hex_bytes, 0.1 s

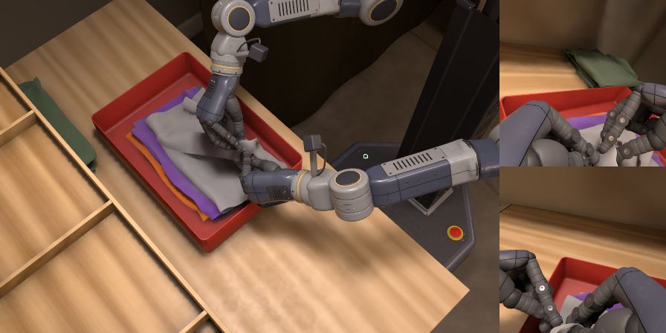R -60 935 556, 37 85 -38, -76 5 -64, 0, tips 15 39 126, 25 51 126, 7 52 127, -10 43 56, -22 42 51. L -35 943 524, -31 50 81, 91 -9 41, 0, tips 15 -53 122, 24 -48 125, 4 -41 122, -10 -43 56, -22 -42 51. Base. Camera 1079, -3 88 47, 100 4 0

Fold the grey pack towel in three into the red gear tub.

800800800800800800FFF8008008008008008008008008008008008008008008007F67F77DE800800800FFF800800800800800800800800800800800800800800800800800800
